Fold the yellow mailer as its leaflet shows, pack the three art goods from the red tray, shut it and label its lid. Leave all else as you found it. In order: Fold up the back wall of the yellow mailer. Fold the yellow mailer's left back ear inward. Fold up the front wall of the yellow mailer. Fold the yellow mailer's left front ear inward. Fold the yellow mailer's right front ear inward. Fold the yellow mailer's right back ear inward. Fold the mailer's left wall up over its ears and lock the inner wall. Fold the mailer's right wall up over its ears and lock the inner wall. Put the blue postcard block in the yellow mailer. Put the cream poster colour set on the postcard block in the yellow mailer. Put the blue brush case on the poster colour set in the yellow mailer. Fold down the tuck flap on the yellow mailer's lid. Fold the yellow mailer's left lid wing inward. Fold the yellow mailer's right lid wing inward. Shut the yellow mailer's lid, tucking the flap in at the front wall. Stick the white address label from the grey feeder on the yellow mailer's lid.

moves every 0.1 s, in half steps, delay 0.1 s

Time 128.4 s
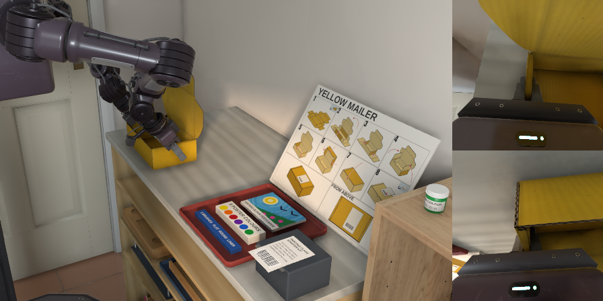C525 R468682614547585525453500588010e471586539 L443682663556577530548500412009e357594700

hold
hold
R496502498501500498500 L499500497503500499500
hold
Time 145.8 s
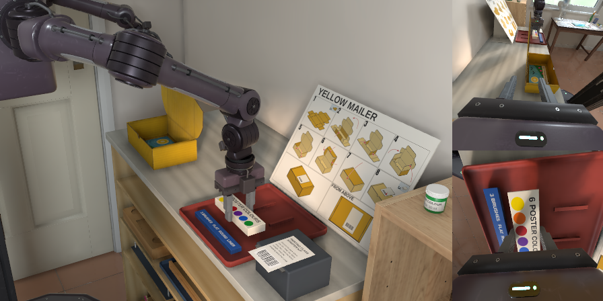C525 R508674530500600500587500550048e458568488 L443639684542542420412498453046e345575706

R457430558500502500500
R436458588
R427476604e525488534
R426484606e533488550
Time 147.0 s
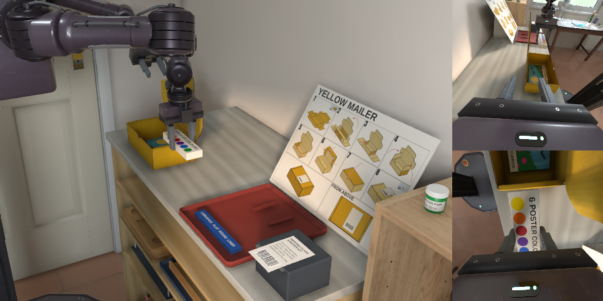C525 R468661593500600500587500549048e472564521 L442639685542542420412498453046e345575706

R438502611e496512621
R438502611e485510621
R441504603e473498619
R449500594e468492604
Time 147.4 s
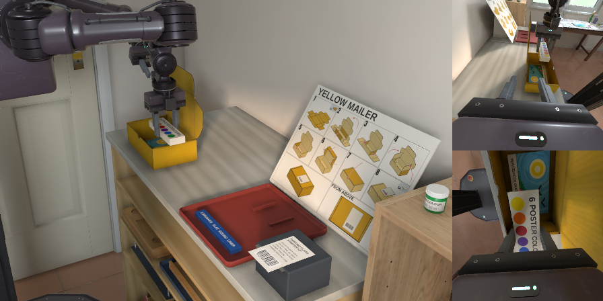C525 R455662618500600500587500549048e472567548 L442640685542542420412498453046e345575706

R458502576e469502582
R467502554e477506557
R482498527
hold
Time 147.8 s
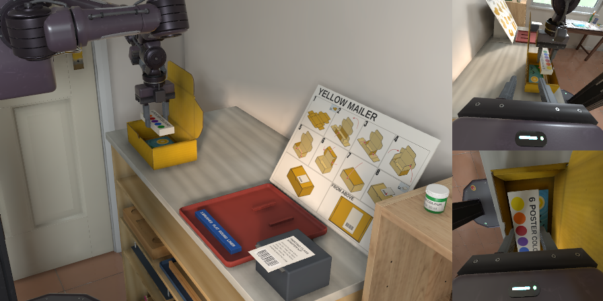C525 R447663634500600500587500549048e465566567 L442639685542542420412498453046e345575706

R500498496
hold
hold
hold
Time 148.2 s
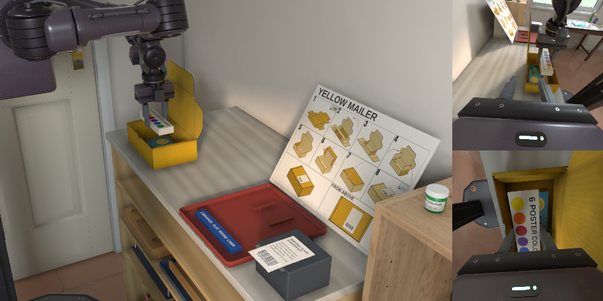C525 R446663634500600500587500549048e465566568 L442639685542542420412498453046e345575706

hold
R500498496
hold
hold
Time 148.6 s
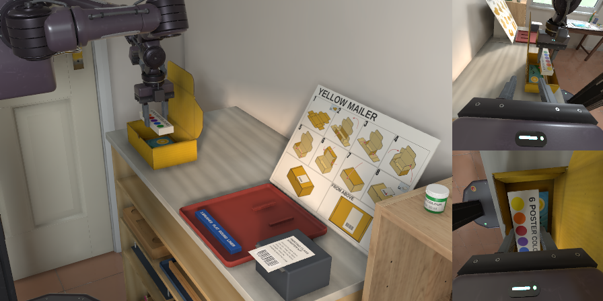C525 R446663634500600500587500549048e465566567 L442639685542542420412498453046e345575706

hold
R509526504
R516554509
R510566506
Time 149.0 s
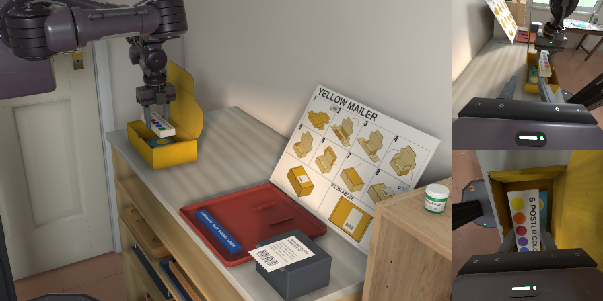C525 R448667634500600500587500549048e465567568 L442639685542542420412499453046e345575706

R502566501
R500558496
R499542497
R500522496
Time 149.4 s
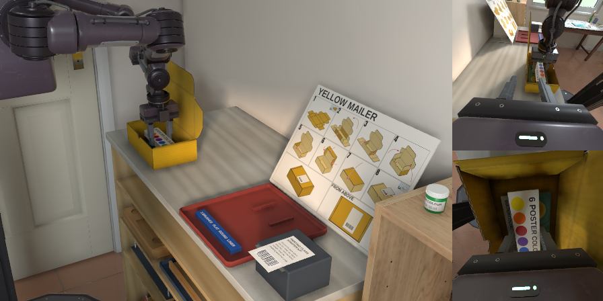C525 R449681635500600500587500549048e463576571 L442640685542542420412498453046e345575706

R497506497502500501512
R499498497
hold
hold
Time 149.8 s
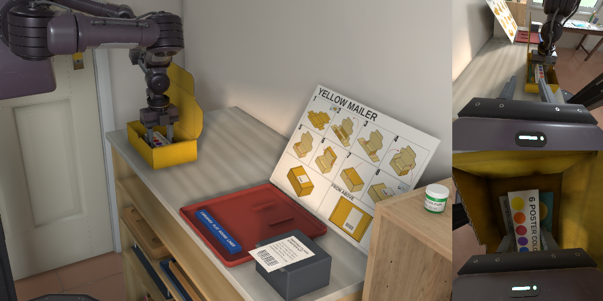C525 R449683635500600500587500549058e462578571 L442639685542542420412498453046e345575706

hold
hold
R499470497e501476503
R500438496e507462499
R500410494e512454487
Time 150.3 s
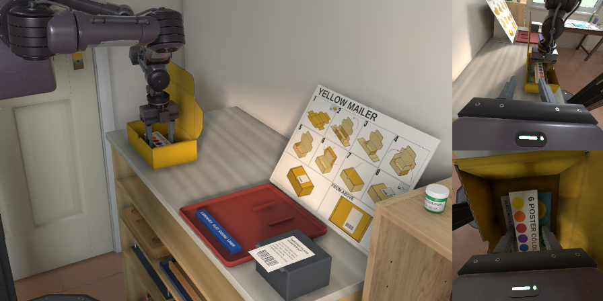C525 R449678635500600501587500549060e463576571 L442639685542542420412498453046e345575706

R500400483500500500496e514446477 Le508500501
R509420441
R519456395498500499493
R525484370
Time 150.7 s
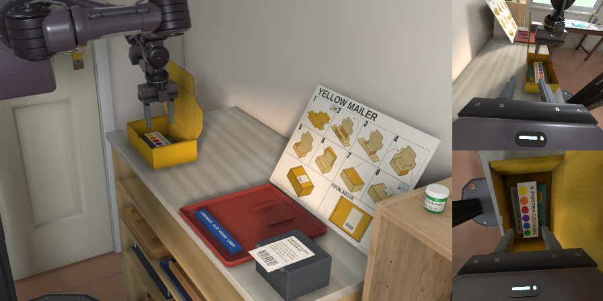C525 R450661627500600501587499549060e467565563 L442640685542542420412498453046e345574706

R527498364500500500489e526492379
R526504364e515492372
R526504364e503492372
R534508369
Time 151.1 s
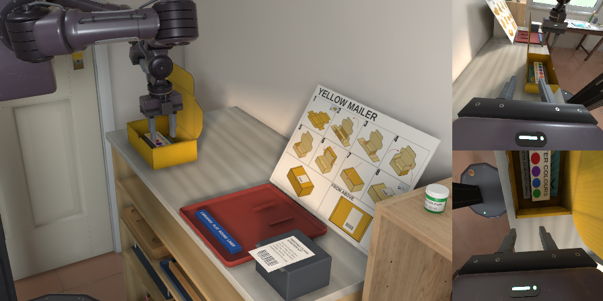C525 R457660594501600501587499549049e473561527 L442639685542542420412499453046e345574706

R545514374
R557516376
R564516379
R566518380
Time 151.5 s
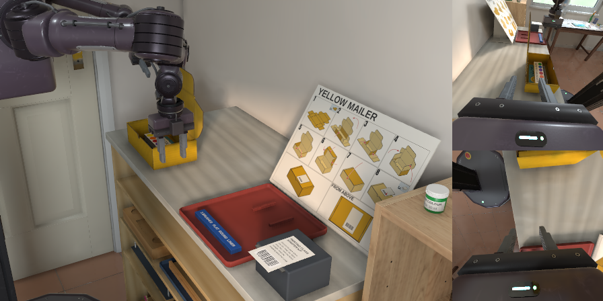C525 R467663570500600501587499549049e468563505 L442639685542542420412498453046e345574706

R566518380e447508413
R565518382
R565518384
R564518386
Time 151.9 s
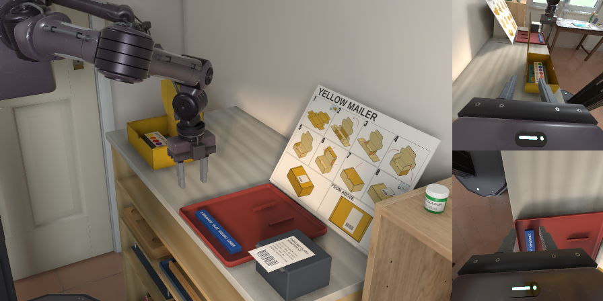C525 R482667544500600501587500549049e455565484 L442639684542542420412498453046e346574706

R559516392
R550512410
R537510431
R520504461
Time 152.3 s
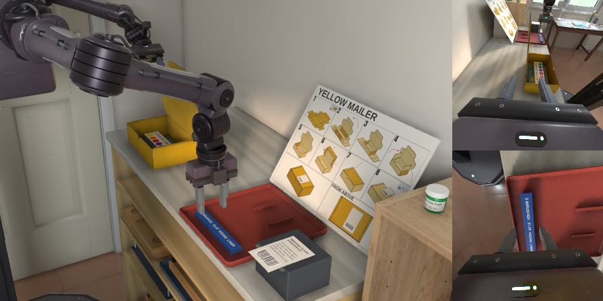C525 R495671520500600501587500549049e446568475 L442639684542542420412498453046e346574706

hold
hold
hold
hold
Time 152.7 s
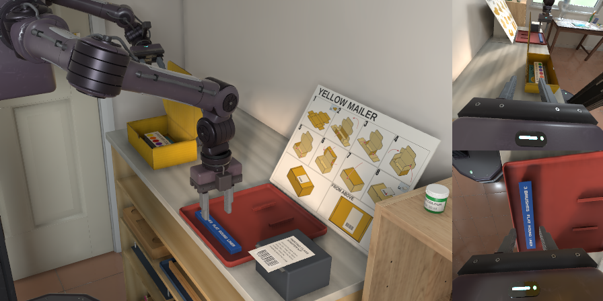C525 R496671519500600500587499549049e445569475 L442639684542542420412498453046e346574706

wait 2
R498498504
hold
R497500501
hold
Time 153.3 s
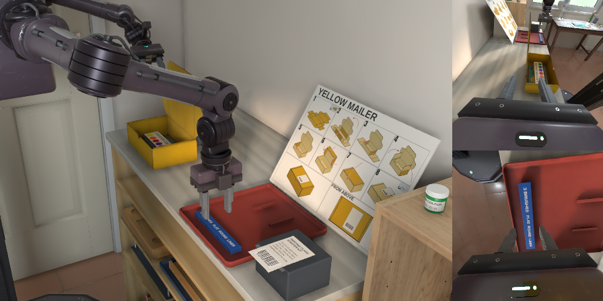C525 R496671519500600500587499549049e446568475 L442639684542542420412498453046e346574706

hold
R498518499
R500540500500498500497
R502548501
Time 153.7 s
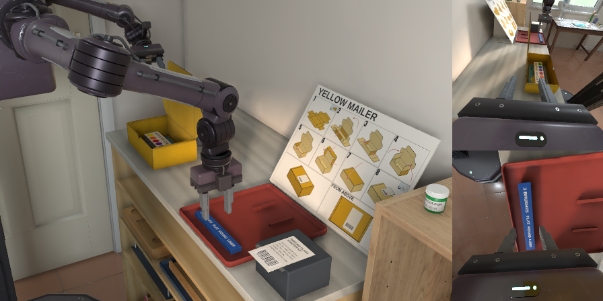C525 R496673519500600500587500549049e446569476 L442639684542542420412499453046e346574706

R502544501500500500500
R498536499500500500497
R496528500
R497514501501500498497
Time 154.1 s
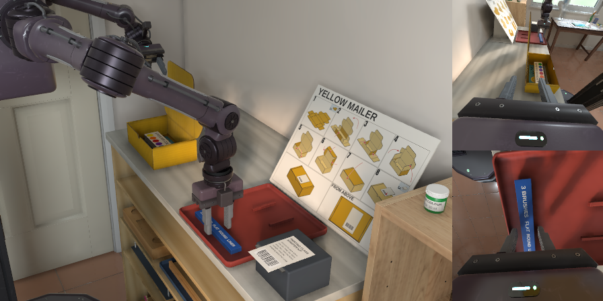C525 R496683519500600500587500549043e450570479 L443639684542542420412498453046e346574706

R498502499
hold
hold
R498498499500500500497
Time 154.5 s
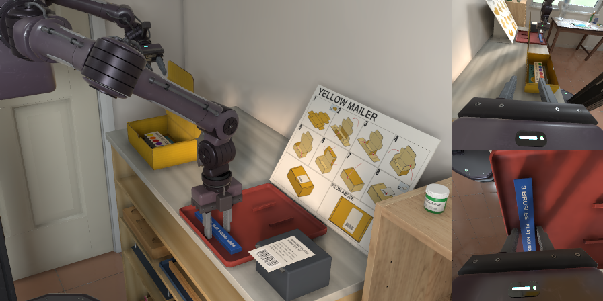C525 R496685519500600500587499549040e451570480 L442639684542542420412499453046e346574706

hold
R498498499500500500497
hold
R498498499500500500497
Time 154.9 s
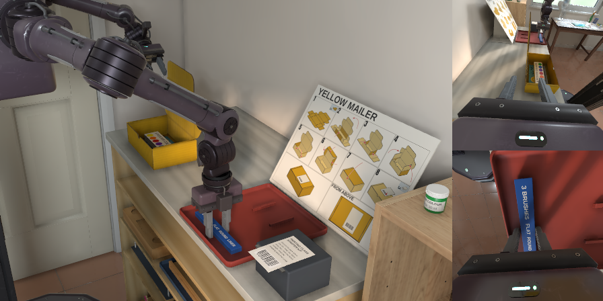C525 R496685519500600500587500549034e451570480 L442639684542542420412498453046e346574706

hold
R498500499500500500497
hold
R498498499500500500497
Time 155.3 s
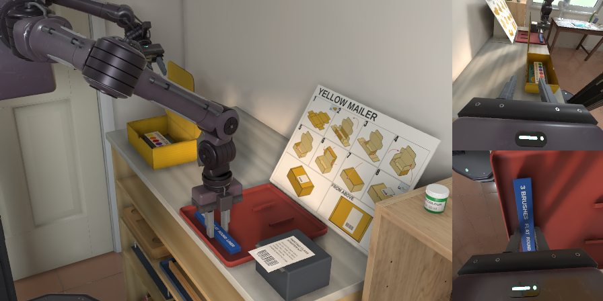C525 R496685519500600500587500549028e451570480 L442639684542542420412498453046e346574706

hold
hold
hold
hold
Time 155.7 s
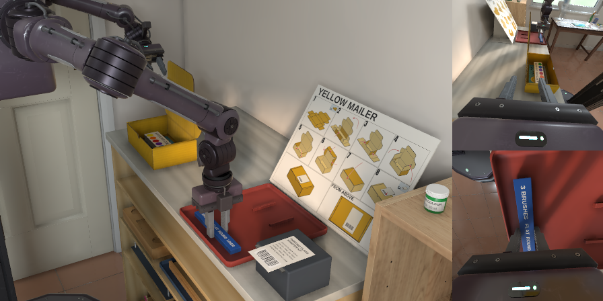C525 R496685519500600500587500549027e451570480 L442639684542542420412498453046e346574706

hold
R497472501
R496444505
R489420515
R479410530
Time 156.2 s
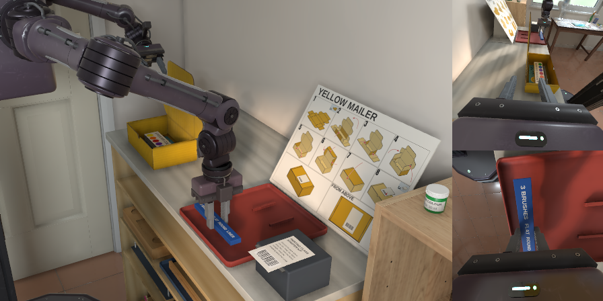C525 R496677520500600500587500549027e449569478 L443639684542542420412498453046e346574706

R461430564
R444458596
R437476612
R434484614
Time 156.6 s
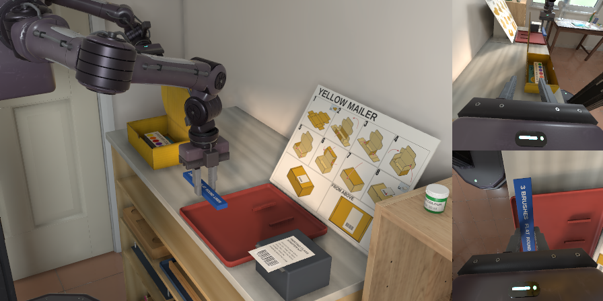C525 R485664539500600500587500549027e451567480 L442639684542542420412498453046e346574706

R432488615
R432488613502502501500
R439490613e560490596 Le506500502
R444494615e558492612
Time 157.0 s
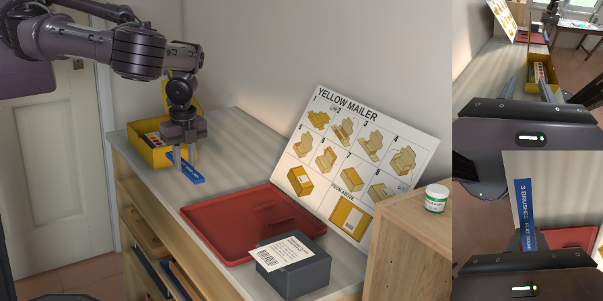C525 R473661562500600500587500549027e460567491 L442639685542542420412498453046e346574706

R447498619500500500500e551500624
R450500622e540506629
R455502622e528506632
R455504622e513496637 Le508500501
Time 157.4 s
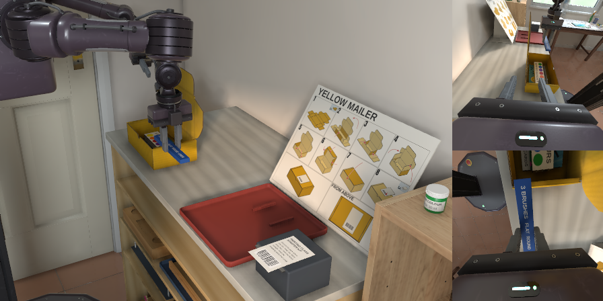C525 R462661589500600500587500549027e471566517 L442639685542542420412498453046e345574706

R455504622e500486638
R456502618e485498632 Le506506500
R458500613e473498623
R460504603e465490613
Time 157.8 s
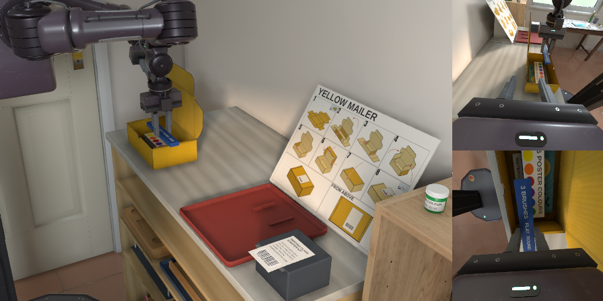C525 R452663616500600500587500548027e472565547 L442640685542542420412498453046e345574706

R470500585
R477500562
R488498530
R495498507
